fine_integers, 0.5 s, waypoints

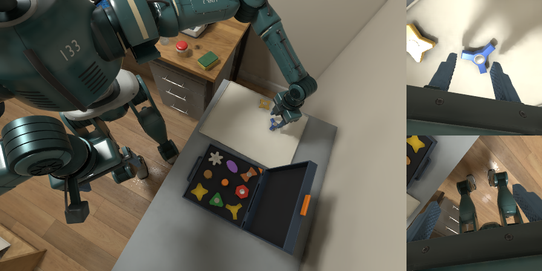R 352 9 293, 0 0 -100, 0 -100 0, 110. L 358 592 47, 0 0 -100, 98 -20 0, 52. Base. Camera 517 155 731, -32 18 -93, 47 88 1
35214,906,29279,-31408,10,-6,11000,35835,59164,4651,-24310,-19893,-19,5179,0,0,0

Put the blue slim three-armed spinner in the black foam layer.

35228,926,29269,-31410,10,-2,11000,35827,59124,2155,-24282,-19927,-9,5179,-2,-3,0
